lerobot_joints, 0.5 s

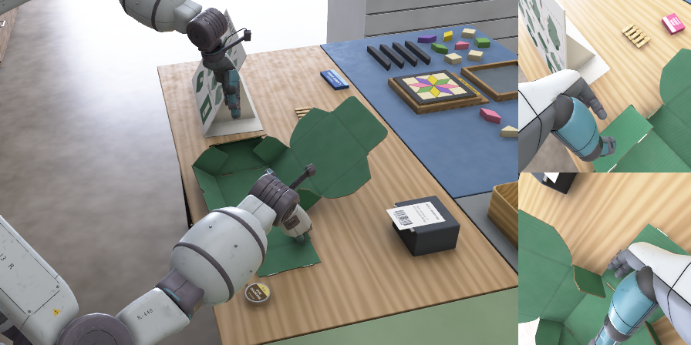R joints 47 42 -36 95 70 -61 114, 749 -152 89, 20 94 -28, 34 -33 -88, 119, tips 21 -24 146, 29 140 148, 6 133 151. L joints 114 43 -114 96 82 -69 127, 751 184 168, -4 -50 -87, -35 -80 48, 21, tips 21 -29 153, 23 -86 154, 9 -54 93. Torso joints 523. Base. Camera 302 -1141 941, 29 76 -58, 92 -38 -4
{"right_j1.pos": 46.8, "right_j2.pos": 42.0, "right_j3.pos": -35.9, "right_j4.pos": 95.4, "right_j5.pos": 69.9, "right_j6.pos": -60.7, "right_j7.pos": 113.9, "right_grip.pos": 100, "right_thumb_x.pos": 20.9, "right_thumb_y.pos": -23.7, "right_thumb_z.pos": 146.1, "right_index_x.pos": 29.4, "right_index_y.pos": 140.0, "right_index_z.pos": 147.5, "right_middle_x.pos": 5.6, "right_middle_y.pos": 133.1, "right_middle_z.pos": 150.5, "left_j1.pos": 114.4, "left_j2.pos": 43.0, "left_j3.pos": -113.6, "left_j4.pos": 96.3, "left_j5.pos": 81.8, "left_j6.pos": -68.9, "left_j7.pos": 127.2, "left_grip.pos": 17, "left_thumb_x.pos": 21.0, "left_thumb_y.pos": -29.3, "left_thumb_z.pos": 152.7, "left_index_x.pos": 22.6, "left_index_y.pos": -86.1, "left_index_z.pos": 154.4, "left_middle_x.pos": 8.7, "left_middle_y.pos": -54.3, "left_middle_z.pos": 93.1, "t1.pos": 523.0, "forward.pos": 0.0, "left.pos": 0.0, "turn_left.pos": 0.0}

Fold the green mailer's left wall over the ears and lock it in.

{"right_j1.pos": 48.0, "right_j2.pos": 41.0, "right_j3.pos": -35.7, "right_j4.pos": 91.4, "right_j5.pos": 71.7, "right_j6.pos": -60.7, "right_j7.pos": 110.4, "right_grip.pos": 100, "right_thumb_x.pos": 21.0, "right_thumb_y.pos": -23.9, "right_thumb_z.pos": 146.0, "right_index_x.pos": 29.4, "right_index_y.pos": 140.0, "right_index_z.pos": 147.5, "right_middle_x.pos": 5.4, "right_middle_y.pos": 150.5, "right_middle_z.pos": 145.3, "left_j1.pos": 114.4, "left_j2.pos": 42.8, "left_j3.pos": -113.6, "left_j4.pos": 96.0, "left_j5.pos": 82.0, "left_j6.pos": -69.0, "left_j7.pos": 127.0, "left_grip.pos": 17, "left_thumb_x.pos": 20.8, "left_thumb_y.pos": -29.2, "left_thumb_z.pos": 152.6, "left_index_x.pos": 22.2, "left_index_y.pos": -85.6, "left_index_z.pos": 155.0, "left_middle_x.pos": 8.7, "left_middle_y.pos": -54.2, "left_middle_z.pos": 93.2, "t1.pos": 522.5, "forward.pos": 0.1, "left.pos": -0.1, "turn_left.pos": 0.0}
